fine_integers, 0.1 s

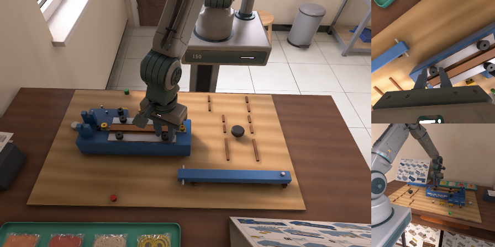R 570 -169 97, 0 0 -100, -43 -90 0, 30. Base. Camera 978 -125 646, -63 2 -77, 0 100 3
57006,-16934,9691,-30624,7007,-66,2983,0,0,0

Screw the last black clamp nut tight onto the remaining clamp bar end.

57023,-16932,9681,-31419,-747,68,2982,0,0,1
